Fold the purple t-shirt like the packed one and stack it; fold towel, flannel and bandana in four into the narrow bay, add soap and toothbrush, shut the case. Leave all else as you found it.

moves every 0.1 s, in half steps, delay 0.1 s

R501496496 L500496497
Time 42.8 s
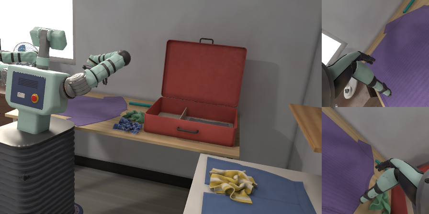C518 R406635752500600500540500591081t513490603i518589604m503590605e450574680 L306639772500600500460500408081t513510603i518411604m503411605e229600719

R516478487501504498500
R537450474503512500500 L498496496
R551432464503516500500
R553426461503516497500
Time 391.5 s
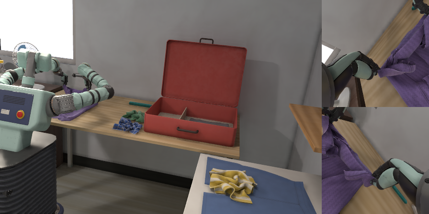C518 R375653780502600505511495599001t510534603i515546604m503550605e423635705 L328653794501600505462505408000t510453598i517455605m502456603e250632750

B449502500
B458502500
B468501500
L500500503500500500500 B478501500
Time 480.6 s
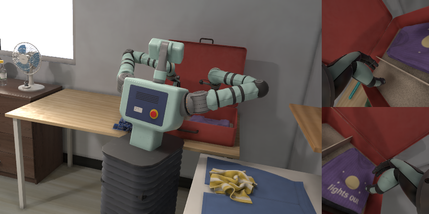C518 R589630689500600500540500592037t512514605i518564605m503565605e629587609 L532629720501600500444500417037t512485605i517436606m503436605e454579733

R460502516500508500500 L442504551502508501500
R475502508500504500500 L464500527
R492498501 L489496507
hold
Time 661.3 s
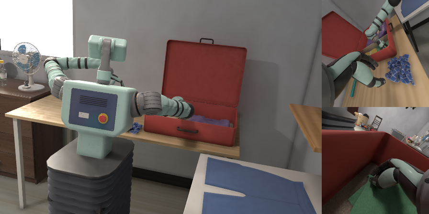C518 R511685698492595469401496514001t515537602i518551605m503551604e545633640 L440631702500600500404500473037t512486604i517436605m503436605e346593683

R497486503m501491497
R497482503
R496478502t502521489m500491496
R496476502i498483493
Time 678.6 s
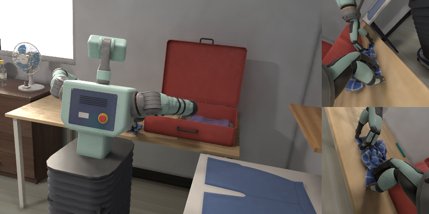C518 R473688682500600501473500596022t513522604i518557605m504557605e549629638 L441688692500600500401500516022t513478604i517444605m504443605e356609689

R499502502t503523490i499484494m500492497 L504500498t502476490i499516494m500508497
R499500502t502516493i499489496m500494498 Lm500507498
Ri500489496m500495498 L504498495t502487494i499511496m500505499
R499502502t502516493i500488496 L504500495i500510496m500504499
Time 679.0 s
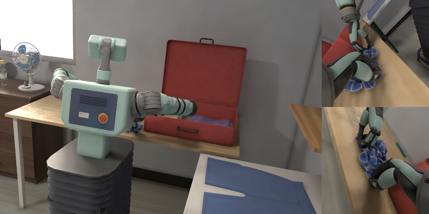C518 R473689683501600500473500596000t513537600i517548603m504551603e549629638 L442689692500600500401500516000t513458598i517455602m504452602e356609689

R497502503t503517492i500486495m500494498 L504500498t503490496i500511496m500505499
R497502503m500493498 L504500498t503489495i500512495m500505499
Rt502518491i499486494m500492498 L503502497i500513494
R499504502t502519491i498485494 L503502497t504488494i500513494m501504499
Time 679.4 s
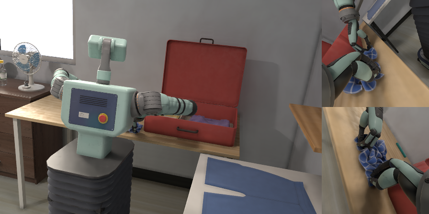C518 R473689683500600500473500596000t514536601i518547604m503551604e548629639 L443689692500600500401500516000t511457599i516456603m503455602e357609690

R499504502m501492497 Lt505487494m501504499
R499504502t502520490 L501502498
Ri501484493m501492497 Lt504487493i498512495m500505498
R501502498t504521490 Lt504486493m500505498
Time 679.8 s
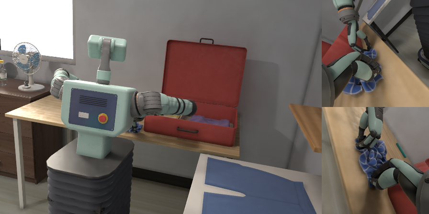C518 R472688684500600500473500596000t512536602i515547604m504549604e548629639 L444689692500600500401500516000t512457599i519458602m504456603e358610690

hold
Li500512494m501506498
Rt505521489m500492496 Lt506484492i501512494
hold
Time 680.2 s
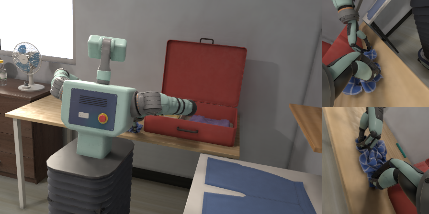C518 R472688684500600500473500596000t511536602i514547604m504548604e548629639 L444689692500600500401500516000t510458600i516459603m503456603e358610690

Ri503483492 L498502499
R501496498 L498494499t505484491i499512494m500507497
R500474500 L498474499
R500452500 L498452499
R498444496500496500500 L493442499500494500500t505484491
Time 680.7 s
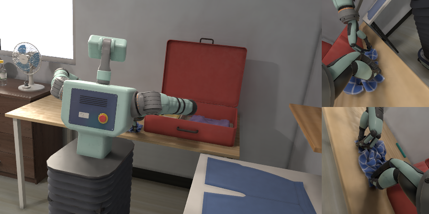C518 R472686684500600500473500596000t512536602i515548604m504548604e548627639 L443687692500600500401500516000t511457600i518460603m503456604e357608690

R499444494500494500500 L486442501500486500500i498512494m501508497
R498450496500494500500 L486448501500486500500
R498472499 L493470499
L498492499500498500500t504483490i498512493m500508496
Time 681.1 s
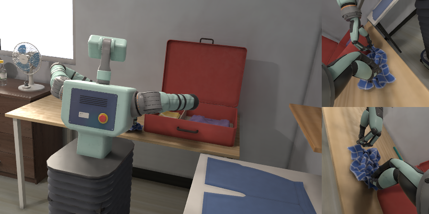C518 R472675684500600500470500595000t512536602i515548604m504548604e550619640 L441675693500600500400500509000t512457600i518461603m504456604e353600687

R500498500
Lt504485492i498511494m500507497
Lt503492496i500506498m501504498
L498498496500492500500t502495497i500504499m500503499
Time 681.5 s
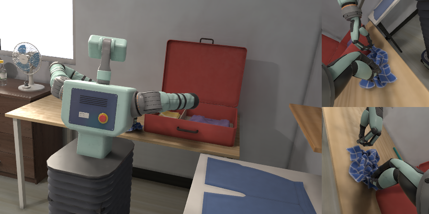C518 R472674684500600500469500595000t512536602i515548604m504548604e550619640 L441674693500600500400500508000t511457600i518461603m503456604e352599687

L498504496500478500500t501501499i500499500m500500499
L498508496500468500500t500512502i500493502m500495501
L498508493500466500500t500515503i501489503m500492502
L498506493500464500500t500515503i500490502
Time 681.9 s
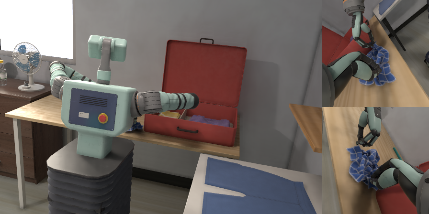C518 R472674684500600500469500595000t512536602i515548604m504548604e550619640 L441675693500600500400500493000t511459600i519458604m503455604e352598687

L497508495500464500500t500511502i500491501m500494501
L497508495500464500500i499495500m500496500
L498506493500462500500t501505501i499495500m500495500
L499506494500462500500
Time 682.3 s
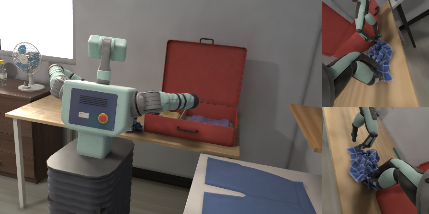C518 R472674684500600500469500595000t512536602i515548604m504548604e550619640 L440678692500600500406500467015t511475603i519447606m503447606e350604687

L499508494500464500500t501505500i499495499m501495499
L498510496503472500500t501503500i499497499
L500516497503486500500
L503520497500496500500
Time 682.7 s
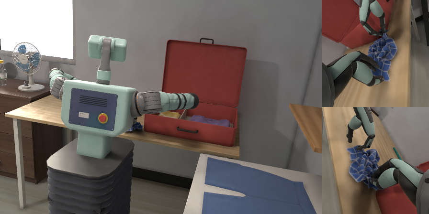C518 R472674684500600500469500595000t512536602i515548604m504548604e550619640 L440680691500600500417500444025t512479604i518442606m503442605e351610687

L503522497
L503520500
L503514505
L506508508
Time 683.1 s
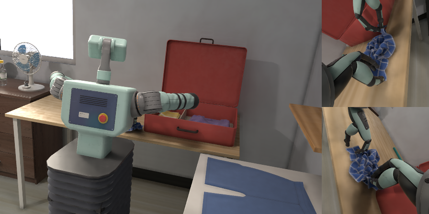C518 R472674684500600500469500595000t512536602i515548604m504548604e550619640 L440685691500600500419500442026t513480604i518441605m504441605e352614688

L506506508
L503506505e510500503
L502502501
hold
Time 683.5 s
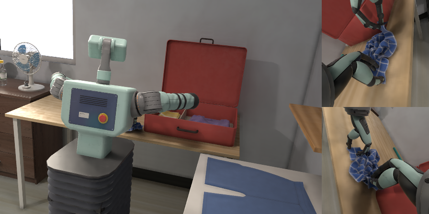C518 R472674684500600500469500595000t512536602i515548604m504548604e550619640 L441687694500600500418500442026t513480604i518441605m504441605e354615688

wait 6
L500498497
hold
L500500497
hold
hold
